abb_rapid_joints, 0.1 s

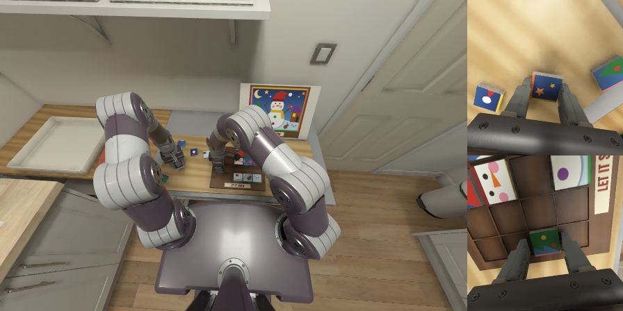R joints -42 37 30 84 0 29 -47, 373 93 49, 0 0 -100, -100 1 0, 53. L joints 21 21 48 92 -1 19 8, 380 317 44, 1 1 -100, -48 88 0, 44. Torso joints 714. Base. Camera 10 6 774, 51 2 -86, 5 -100 0
T_ROB_R: MoveAbsJ [-42.0,37.4,29.8,83.8,-0.4,28.8,-47.1], vmax, fine, tool0;
T_ROB_R: g_MoveTo 53.0;
T_ROB_L: MoveAbsJ [21.3,20.9,47.5,92.0,-1.3,19.0,8.5], vmax, fine, tool0;
T_ROB_L: g_MoveTo 44.0;
Set_torso [714.0];
Set_base [0.0,0.0,0.0];

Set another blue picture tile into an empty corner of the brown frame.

T_ROB_R: MoveAbsJ [-38.3,34.0,30.4,86.7,-0.3,28.6,-50.9], vmax, fine, tool0;
T_ROB_L: MoveAbsJ [16.0,17.6,46.6,94.2,-1.3,21.0,11.7], vmax, fine, tool0;
T_ROB_L: g_MoveTo 36.2;
Set_base [-0.2,0.2,0.0];
